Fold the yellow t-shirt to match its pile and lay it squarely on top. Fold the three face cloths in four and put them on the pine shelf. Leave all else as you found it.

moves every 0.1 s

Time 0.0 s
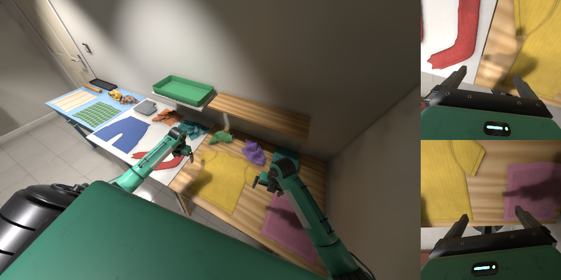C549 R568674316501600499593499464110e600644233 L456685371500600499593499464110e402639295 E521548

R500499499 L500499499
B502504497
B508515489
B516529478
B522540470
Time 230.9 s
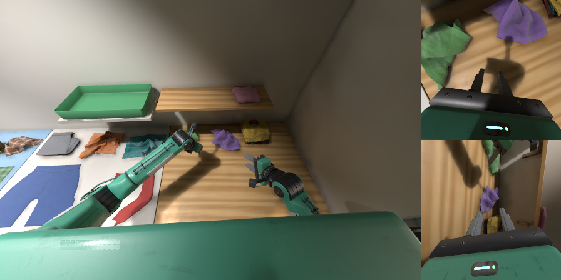C553 R540643330461554575476416548040e601642208 L481673367526588539584499446031e399633278 E497552

hold
hold
hold
hold
hold
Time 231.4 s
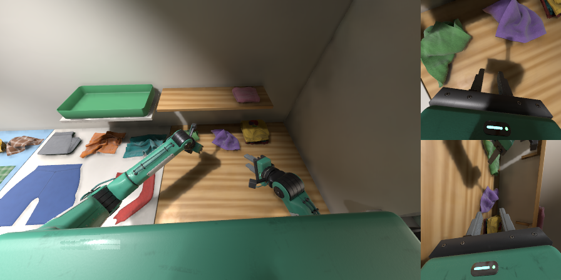C552 R540642331462553576475415547040e603642212 L481672368527588540584499446031e400633282 E497552

hold
hold
hold
hold
L505501505
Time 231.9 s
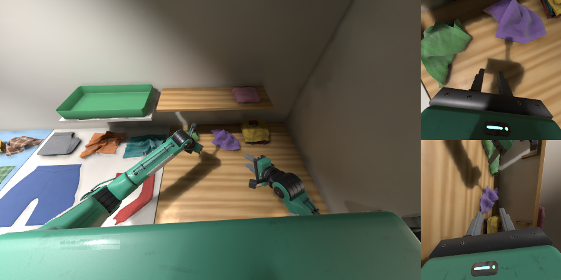C552 R540642331461553575476415547040e603642211 L481672368526588539584499446031e400633282 E497552

L512503512500500499500
L519505518501499499500
L523508521501499498500
L524510523501499498500
L522512524502499498500
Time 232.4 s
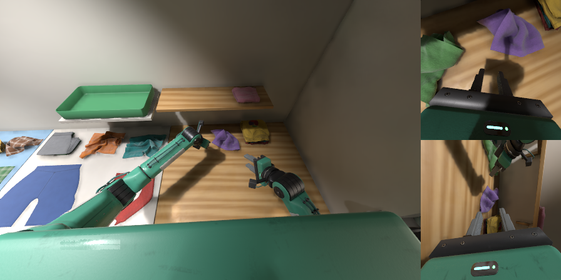C552 R540642331461553575476415547040e602642211 L491676378528587540585497447031e411633288 E497552

L520513524502499498500
L519514524501499498500
L517515523501499499500
L516516522
L513517521
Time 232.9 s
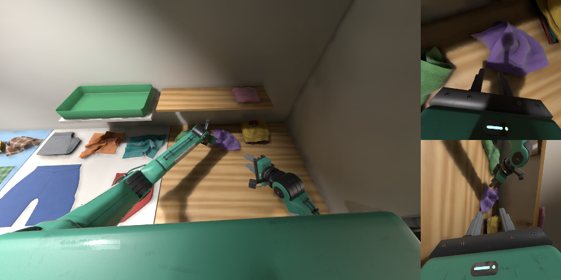C552 R540642330461553575476415547040e602642211 L502685392529586542585496448031e426630295 E497552

L511517519
L507514514
L504509509
L501504504
hold
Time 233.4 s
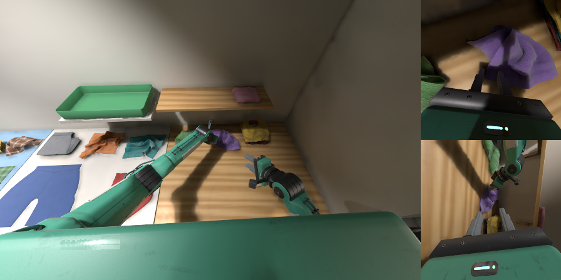C552 R540642330461553575476415547040e602642211 L505691398529585543585497448031e436627299 E497552

L499499499
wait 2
L499501499
L499504499
L499506500
L500505500500499499500
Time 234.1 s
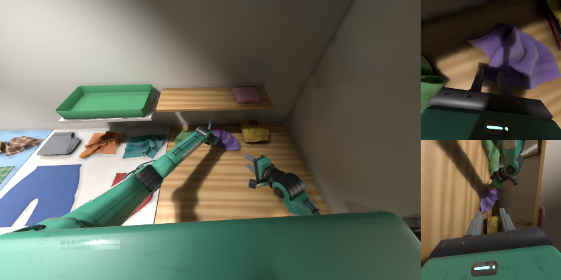C552 R540642330461553575476415547040e602642211 L505693398529585543586497448031e437627299 E497552

hold
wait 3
L499499499
hold
L499500499
L500501500
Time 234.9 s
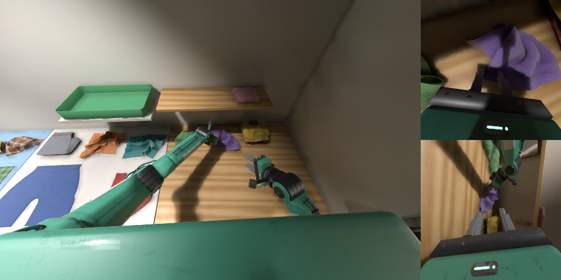C552 R540642330461553575476415547040e602642211 L505694399530585543586496449031e437627299 E497552

hold
L500500500
L500501500
L500501500
L500501500
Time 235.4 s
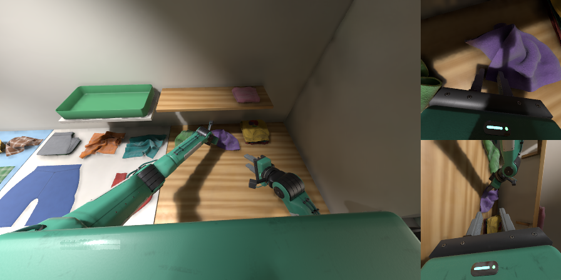C552 R540642330461553575476415547040e602642211 L505695399530585543586496449031e439626300 E497552

hold
hold
L499501499500500500495
L500501499
L500501499500500500495
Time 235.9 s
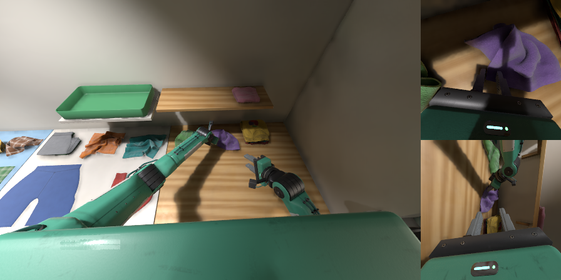C552 R540642331461553575476415547040e602642211 L506695399530585543586496449025e439626300 E497552

L501502499
L500502499500500501496
L500501498
L500502498500500500495
L500502498
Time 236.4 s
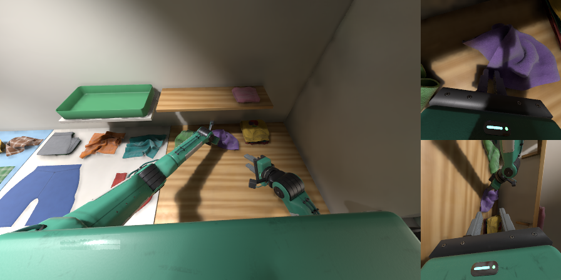C552 R540642331461553575476415547040e602642211 L507695399530585543586496449013e440626300 E497552

L500502498500500500496
hold
L500502498500500500497
L501503498
L501503497499500501497
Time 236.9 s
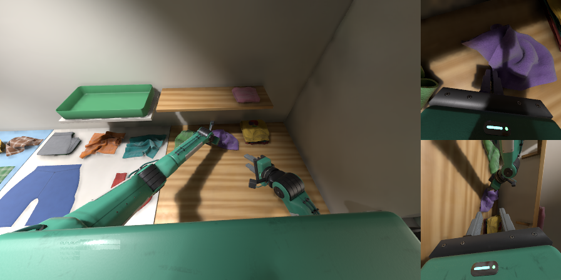C552 R540642331461553575476415547040e602642211 L507695399530585543586496448003e440626300 E497552

hold
L500502498500500500500
L500502498
L500503498
hold
hold
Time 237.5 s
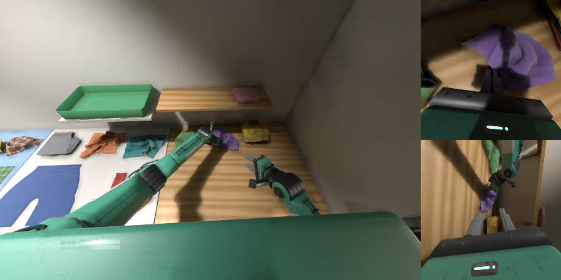C552 R540642331461553575476415547040e602642211 L508695399530585543586496448003e440626300 E497552

hold
L499502498
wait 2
L497500488500501501500
L494497477501503502500
L489491465502505503500
L486485458502507504500
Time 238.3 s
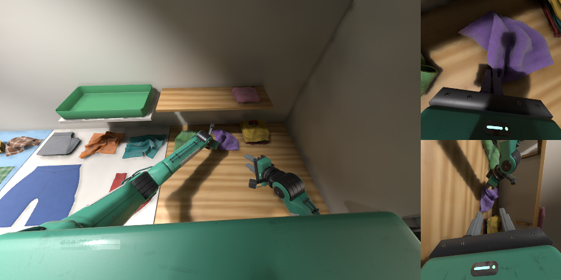C552 R540642330461553575476415547040e602642211 L505693388529585543583500444003e432632294 E497552

L485481456502508504500
L486479459502508504500
L486478462502508504500
L485477465502509505500
L483473467502511505500e465495493
